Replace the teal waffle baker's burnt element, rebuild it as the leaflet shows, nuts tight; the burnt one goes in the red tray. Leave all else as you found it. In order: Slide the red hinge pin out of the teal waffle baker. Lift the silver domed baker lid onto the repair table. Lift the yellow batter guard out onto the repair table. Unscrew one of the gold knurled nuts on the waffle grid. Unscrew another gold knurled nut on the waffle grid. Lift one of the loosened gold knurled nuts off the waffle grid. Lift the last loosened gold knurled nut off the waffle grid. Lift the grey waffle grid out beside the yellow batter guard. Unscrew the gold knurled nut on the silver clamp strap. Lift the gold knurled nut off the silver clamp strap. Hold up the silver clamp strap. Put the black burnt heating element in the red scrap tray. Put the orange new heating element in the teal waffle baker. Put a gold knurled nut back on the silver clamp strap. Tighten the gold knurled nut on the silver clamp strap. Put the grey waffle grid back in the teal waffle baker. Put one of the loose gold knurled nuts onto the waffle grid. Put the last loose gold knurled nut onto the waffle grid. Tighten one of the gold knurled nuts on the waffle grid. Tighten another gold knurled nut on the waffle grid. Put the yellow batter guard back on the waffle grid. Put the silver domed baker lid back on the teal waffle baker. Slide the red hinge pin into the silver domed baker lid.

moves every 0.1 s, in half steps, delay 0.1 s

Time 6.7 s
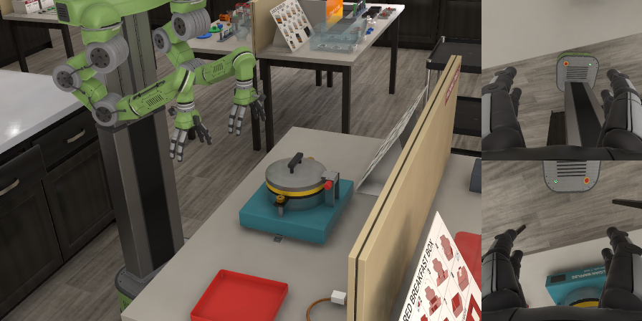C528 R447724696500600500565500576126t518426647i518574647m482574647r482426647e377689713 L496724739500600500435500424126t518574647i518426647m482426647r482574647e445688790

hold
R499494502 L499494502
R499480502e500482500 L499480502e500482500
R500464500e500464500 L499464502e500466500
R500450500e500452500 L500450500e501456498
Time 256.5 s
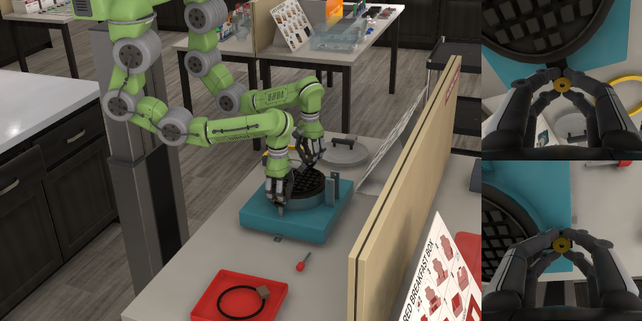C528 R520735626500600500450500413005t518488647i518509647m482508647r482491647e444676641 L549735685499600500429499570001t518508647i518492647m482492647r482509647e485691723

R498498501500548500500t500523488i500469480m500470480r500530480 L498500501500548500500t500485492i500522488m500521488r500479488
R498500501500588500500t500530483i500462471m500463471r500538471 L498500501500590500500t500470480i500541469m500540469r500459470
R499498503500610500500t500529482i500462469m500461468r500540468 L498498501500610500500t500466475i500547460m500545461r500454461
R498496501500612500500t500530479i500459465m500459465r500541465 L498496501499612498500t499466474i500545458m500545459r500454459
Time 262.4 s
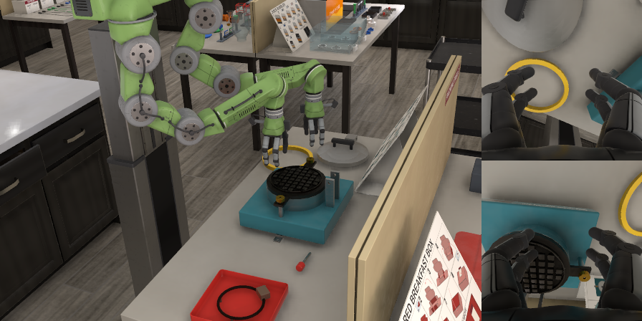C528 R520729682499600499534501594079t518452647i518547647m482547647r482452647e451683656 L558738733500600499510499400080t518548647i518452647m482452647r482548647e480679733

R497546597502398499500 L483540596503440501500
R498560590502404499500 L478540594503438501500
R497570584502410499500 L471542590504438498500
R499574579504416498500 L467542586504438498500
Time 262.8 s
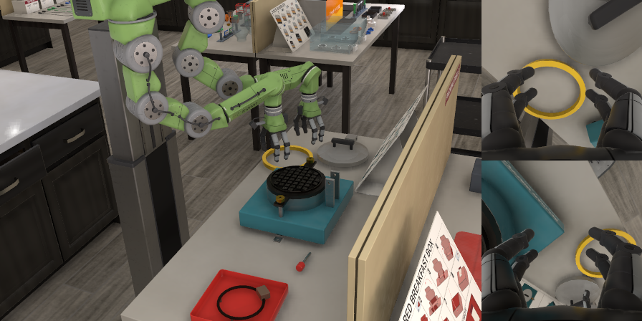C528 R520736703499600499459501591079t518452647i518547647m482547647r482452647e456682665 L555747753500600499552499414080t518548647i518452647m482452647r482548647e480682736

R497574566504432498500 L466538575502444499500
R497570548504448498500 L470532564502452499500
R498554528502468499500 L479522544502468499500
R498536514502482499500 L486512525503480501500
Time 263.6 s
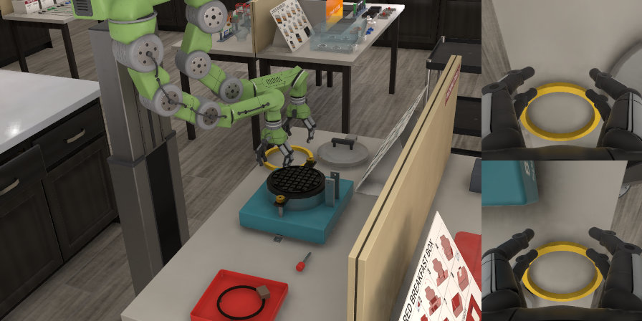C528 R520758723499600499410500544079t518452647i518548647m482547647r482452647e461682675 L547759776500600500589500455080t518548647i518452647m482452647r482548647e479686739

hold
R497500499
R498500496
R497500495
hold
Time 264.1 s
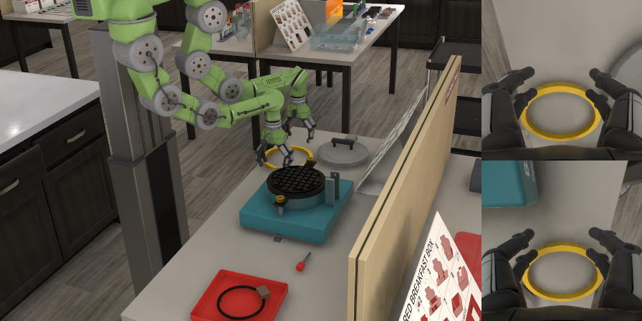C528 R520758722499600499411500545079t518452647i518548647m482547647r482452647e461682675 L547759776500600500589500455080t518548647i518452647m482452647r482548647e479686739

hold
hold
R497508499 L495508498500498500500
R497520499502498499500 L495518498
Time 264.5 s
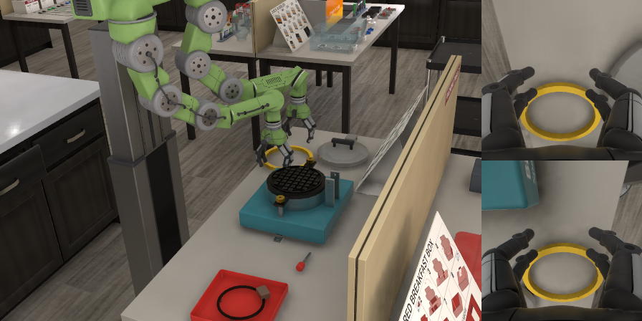C528 R520759722500600499411500545079t518452647i518548647m482547647r482452647e461682674 L547759776500600500589500455080t518548647i518452647m482452647r482548647e479686739

R497528499 L495528498
R497530499 L496532497499498498500
R497528499 L496528497
R498522501 L497520499
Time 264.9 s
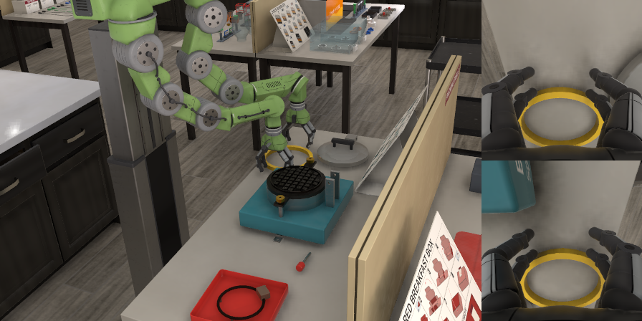C528 R520764722500600500410500544079t518452647i518548647m482547647r482452647e461683675 L546764775500600500590500456080t518548647i518452647m482452647r482548647e479688739

R500512504 L495510494
R502502508 L493502490
R500500509 L490500489
R502500508r500501500 L493500490
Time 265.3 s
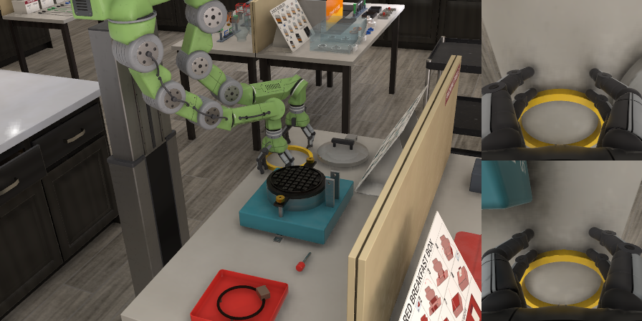C528 R520767723500600500410500544079t518452647i518548647m482548647r482451647e463682676 L546767774500600500590500456080t518548647i518452647m482452647r482548647e479688739

hold
L497500495498500501500
R499490503r500501500 L496490496
R499476503 L497476495m500501500
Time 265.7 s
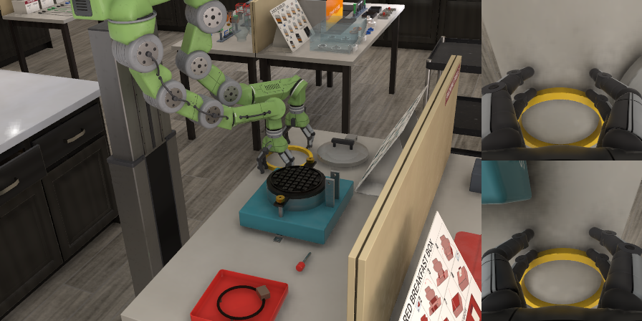C528 R520767724500600500410500544079t518452647i518548647m482548647r482451647e463681677 L545767774500600500590500456080t518548647i518452647m482451647r482548647e478689739

R504452500 L501454493
R509434496 L504438487
R520428486e505480493 L513430478
R529430477r500502500 L522434469m500502500
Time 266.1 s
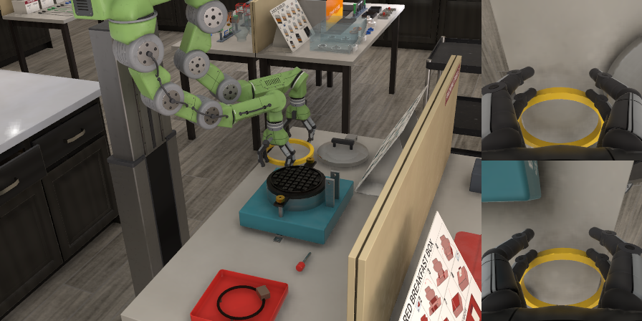C528 R522757723500600500410500544079t518452647i518548647m482548647r482451647e462681675 L547757773501600500590500456080t518548647i518452647m482451647r482548647e477687738

R531432469 L527438460
R530434461 L526440453
R522436455m500500499r500502499 L519440448m500502500
R518436451 L513440445
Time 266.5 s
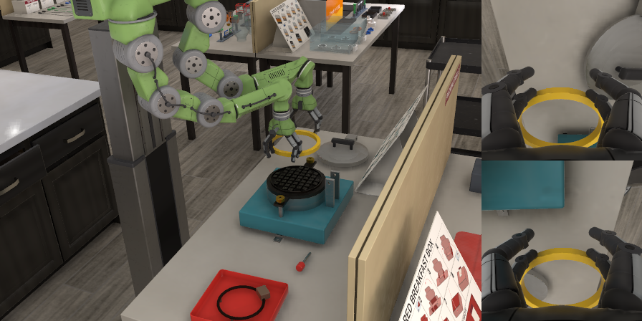C528 R528745715500600500410500544079t518452647i518548647m482548647r482451647e464678672 L553744765501600500590500456080t518548647i518452647m482451647r482548647e480683738

R514438448r500503500 L511442441
R512442447 L510444439m500502500
R512448443 L507452434m500503500r500499500
R509456437 L506460428
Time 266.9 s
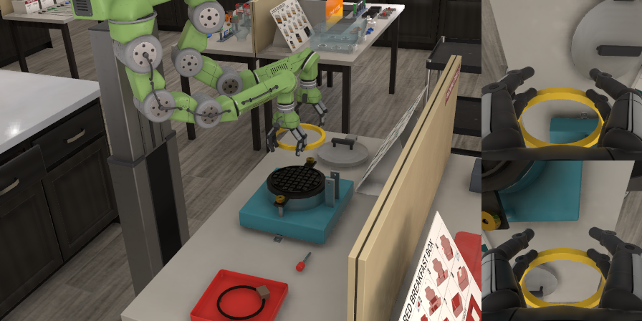C528 R531733704500600500410500544079t518452647i518548647m482549646r482452646e463676667 L556733754501600501590500456080t518548647i518452647m482451647r482548647e481680736

R505466430m500499501 L504470422
R504476427 L500478420
R500486424 L496486417
R497492423 L494494416
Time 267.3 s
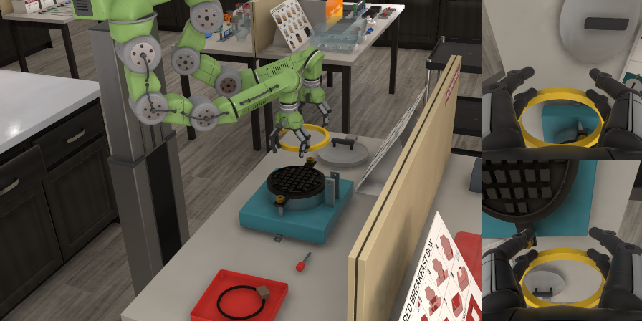C528 R532728690500600500410500544079t518452647i518548647m482549647r482452647e462675660 L557728741500600501590500456080t518548647i518452647m482452647r482549647e481678734

R496494424 L494498416
R496494426m500498500 L494496416r500498500
R496496424 L491496415
R491496424 L487498417e504496487
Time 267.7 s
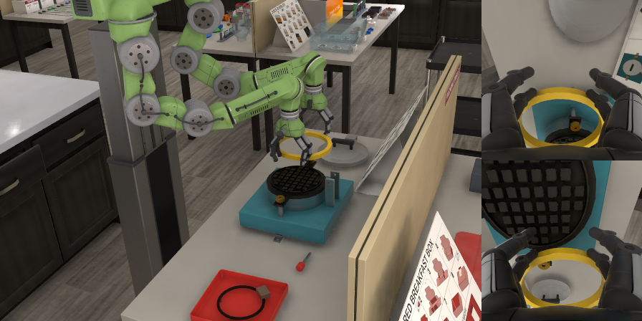C528 R532727672500600500410500544079t518452647i518548647m482549647r482452647e458676654 L557727722501600501590500456080t518548647i518452647m482452647r482549647e481679732

R485496425 L483498417
R480496425m500498500 L479498417
R477496427 L472498418
R473498428 L470498421
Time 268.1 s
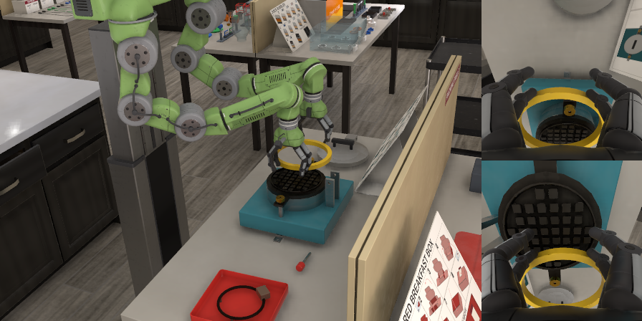C528 R529728656500600500410500544079t518452647i518548647m482548647r482452647e454677648 L554728706500600501590500456080t518548647i518452647m482452647r482548647e481679729

R470502430 L468500422m500503501
R470506432 L468506422
R475508432 L473510424m500504500r500497500
R484510436m500497500 L481510427
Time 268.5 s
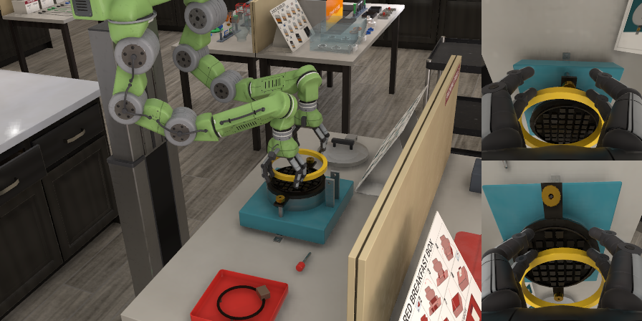C528 R523729640500600500410500544079t518452647i518548647m482549647r482452647e448678644 L548729691500600501590500456080t518548647i518452647m482452647r482549647e481680726

R492508453 L489508443
R496506470 L494506461
R498500487 L496500479
hold
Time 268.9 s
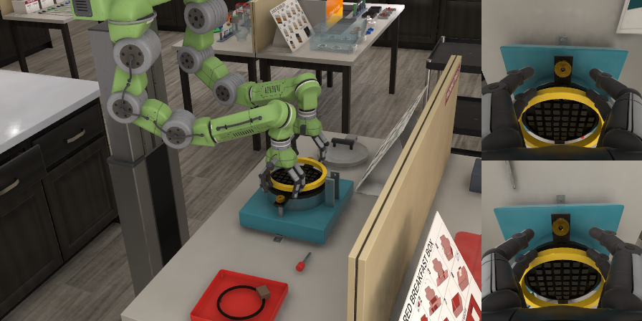C528 R522731631500600500410500544079t518452647i518548647m482548647r482451647e446679641 L547731681500600501590500456080t518548647i518452647m482452647r482548647e483681723

hold
hold
hold
hold
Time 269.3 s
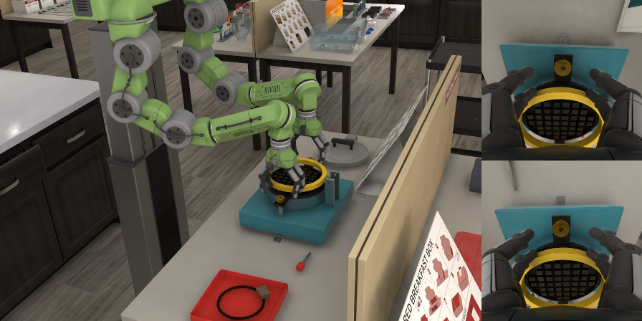C528 R522731630500600500410500544079t518452647i518548647m482548647r482452647e446679641 L547731681500600500590500456080t518548647i518452647m482452647r482548647e483681723

R502504504 L498504496
R501512506r500504500 L498512496
R501516506e498500501 L498514496r500496500
R501514506 L496514497
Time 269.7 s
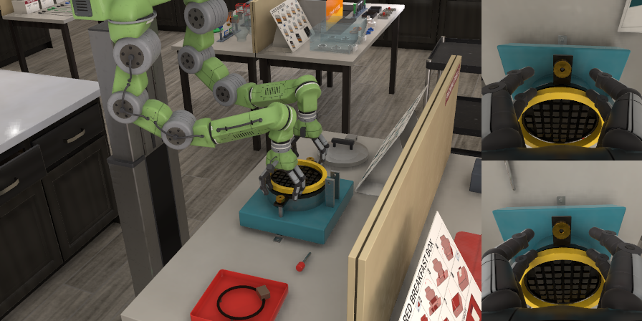C528 R522733630499600500410500544079t518452647i518548647m482548647r482452647e447679641 L547733681500600500590500456080t518548647i518452647m482452647r482548647e483682723

hold
L496500497
Rm500497499
hold
R499498503t500502500i500498500m500496500r500505500 L497498499
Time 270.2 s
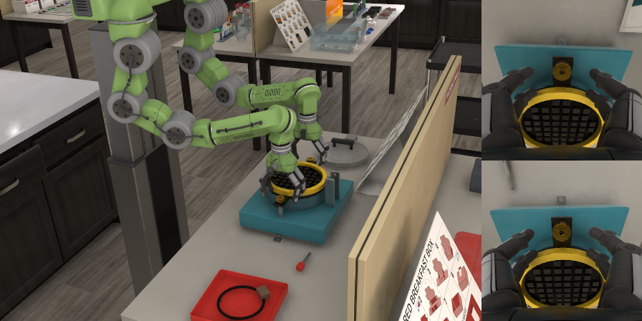C528 R522735630500600500410500544079t518452647i518548647m482548646r482452647e446679641 L547735681500600500590500456080t518548647i518452647m482452647r482548647e483683723

R495498494t500508499i500492500m500491500r500509500 L502498508m500504499
R490498485t500511500i500488500m500487501r500512500 L506498517
R491498487t500510500i500489500r500511500 L505498515r500498500
R495496494t500504499i500491499m500491499r500509499 L502498508m500498501r500502500
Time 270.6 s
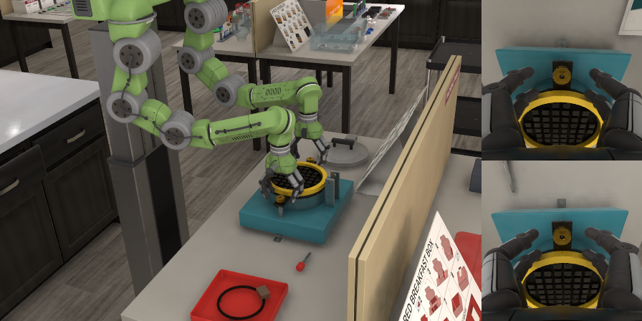C528 R522735629500600500410500544066t518459647i518542647m482541646r482459646e446679641 L548735682500600500590500456080t518548647i518452647m482455646r482545647e483683723

R497492490t500518496i500472493m500472493r500528493 L504496512500494500500m500497501
R501484479t500504499i500494499m500494499r500506499 L511494521500486500500r500503500
R504474460t500498501i500505501m500506501r500495501 L523492542500472500500
R508468440 L535488561500460500500m500499500
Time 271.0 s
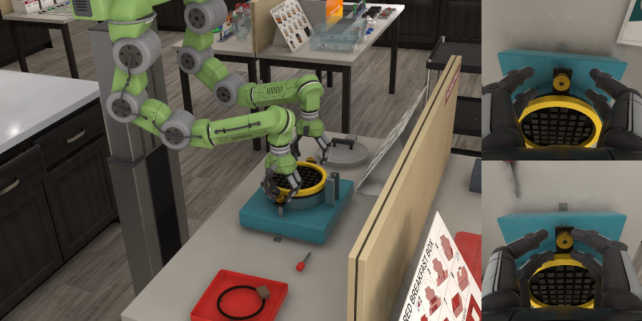C528 R521733625500600500410500544035t518472645i518523644m482523644r482477644e446679640 L550734686500600500593500463080t518548647i518452647m482453647r482547647e483683724

R512476420 L544490579500448500500
R512492411 L551496589502440499500
R511520414 L554506594502438499500
R510544421 L554514594502438499500
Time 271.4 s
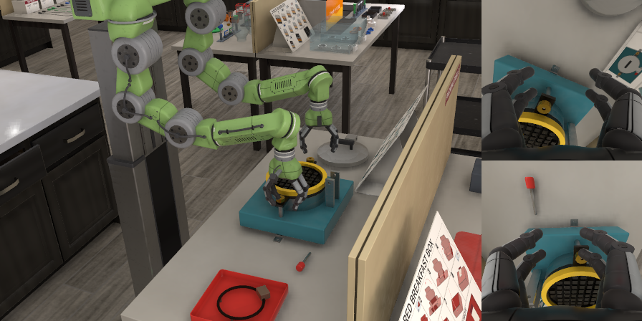C528 R524730608500600501410499544053t518465647i518534646m482535646r482466646e451676635 L560733703500600499600500501080t518548647i518452647m482452647r482548647e487683726

R511562428 L552520595502438499500
R510570430 L551522593502438499500
R507572429 L551522593502440499500
R507572429 L553522592502440499500
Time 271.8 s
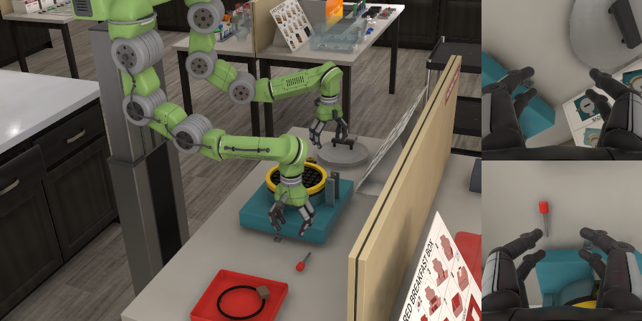C528 R527743593499600501410499544053t518465647i518535646m482535646r482465646e457677628 L571737723500600500590501545080t518548647i518452647m482452647r482548647e494684730

R508566436 L553522592502438499500
R508558445 L552522590501440497500
R504542460 L546520584501446497500
R501526475 L538516571502454499500
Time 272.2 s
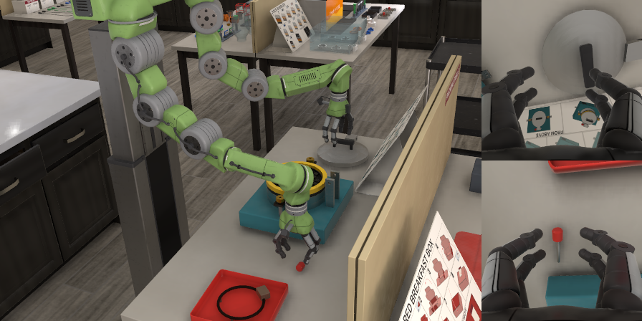C528 R529756580499600501410498544053t518465647i518535646m482535646r482465646e464678620 L582743742500600500562501578080t518548647i518452647m482452647r482548647e504684735

R500510491 L527510549502466499500
L515506530501478497500
R496500502 L504502513
R496500500499500498500 L499498503
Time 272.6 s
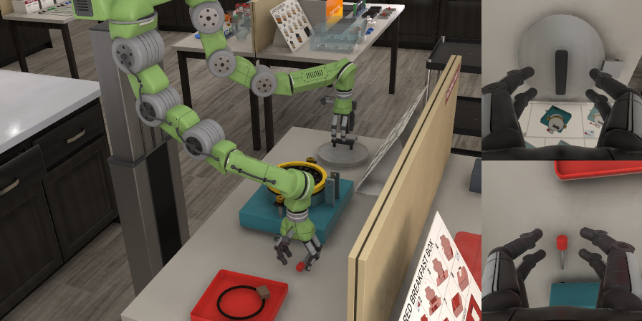C528 R529758578500600500410500544053t518465647i518535646m482535646r482465646e466677618 L588745752500600500543501590080t518548647i518452647m482452647r482548647e511682740

hold
hold
hold
hold
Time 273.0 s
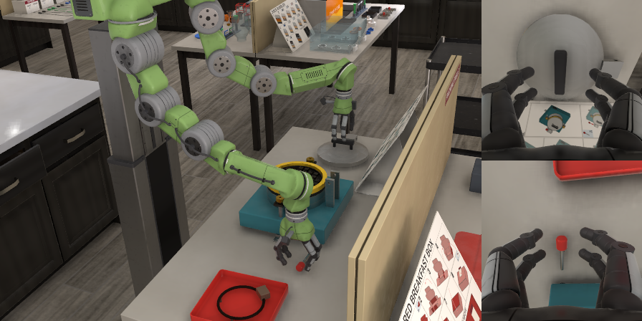C528 R529759577500600500410500544053t518465647i518535646m482535646r482465646e465678618 L588745752500600500543500590080t518548647i518452647m482452647r482548647e511682740

R498498501
hold
R498498501
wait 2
L497508499t500495500i500505500m500505500r500494500
L496518497t500489500i500511500m500511500r500489500
L496528496t500489500i500511500m500512500r500488500
